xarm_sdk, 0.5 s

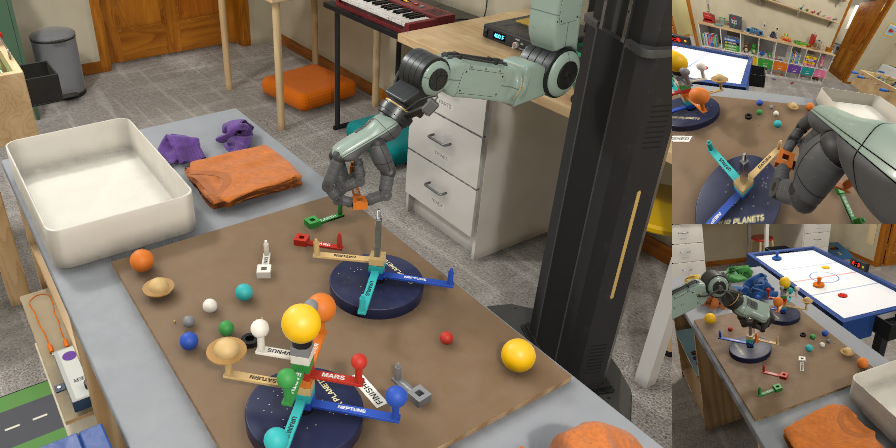R 488 230 915, 3 36 -93, 100 -6 1, 10, tips 23 36 128, 24 76 131, 8 54 76, -14 52 67. Base. Camera 691 1274 1543, -13 -84 -53, -99 16 0
arm.set_servo_cartesian([487.6, 229.9, 914.5, 179.5, -21.2, 86.8])
arm.set_gripper_position(73)
arm.move_thumb(22.9, 35.6, 128.1)
arm.move_index(24.0, 75.5, 130.5)
arm.move_middle(8.2, 53.7, 76.2)
arm.move_ring(-14.2, 52.1, 67.2)
base.move(0.0, 0.0, 0.0)

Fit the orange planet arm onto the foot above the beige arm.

arm.set_servo_cartesian([468.3, 282.7, 951.2, 179.0, -21.2, 68.4])
arm.set_gripper_position(0)
arm.move_thumb(23.0, 42.2, 124.8)
arm.move_index(25.5, 65.7, 126.3)
arm.move_middle(8.2, 53.2, 76.9)
arm.move_ring(-14.3, 52.2, 67.2)
